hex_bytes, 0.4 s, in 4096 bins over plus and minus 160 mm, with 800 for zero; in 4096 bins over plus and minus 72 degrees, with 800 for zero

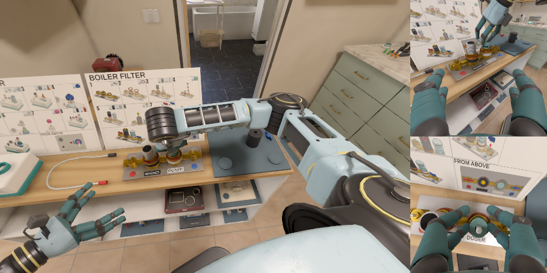R -123 443 357, -12 87 47, 96 -3 29, 27, tips 19 -22 131, 19 21 131, -19 23 131, -19 -23 131. L -279 447 148, 50 31 81, 85 0 -52, 112, tips 19 66 131, 19 -66 131, -19 -66 131, -19 66 131. Base. Head -27 49. Camera 546, 0 75 66, 100 0 0

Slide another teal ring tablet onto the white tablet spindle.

7E7800827800800800C078008008008008008008007F47FD800800800800800800800800800000800800800800800800800800800800800800800800800800800
